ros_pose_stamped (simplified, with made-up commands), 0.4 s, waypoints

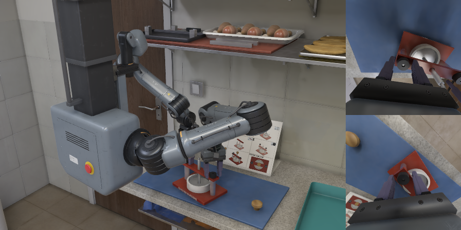R 407 -212 133, 0 0 -100, -81 58 0, 47. L 434 -43 131, -1 0 -100, -4 -100 0, 47. Base. Camera -685 -994 951, 68 63 -38, 67 -74 -3
right_pose: {position: {x: 0.4074, y: -0.2121, z: 0.1328}, orientation: {x: -0.456, y: 0.890, z: -0.001, w: 0.001}}
right_gripper: {position: 0.0467}
left_pose: {position: {x: 0.4339, y: -0.0433, z: 0.1309}, orientation: {x: 1.000, y: -0.022, z: -0.003, w: 0.000}}
left_gripper: {position: 0.0468}
base: {forward: 0.0000, left: 0.0000, turn_left: 0.000}

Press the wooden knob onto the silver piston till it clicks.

right_pose: {position: {x: 0.4075, y: -0.2143, z: 0.1502}, orientation: {x: -0.452, y: 0.892, z: -0.001, w: 0.000}}
left_pose: {position: {x: 0.4337, y: -0.0411, z: 0.1485}, orientation: {x: 1.000, y: -0.009, z: -0.003, w: 0.000}}
base: {forward: 0.0001, left: 0.0000, turn_left: 0.000}
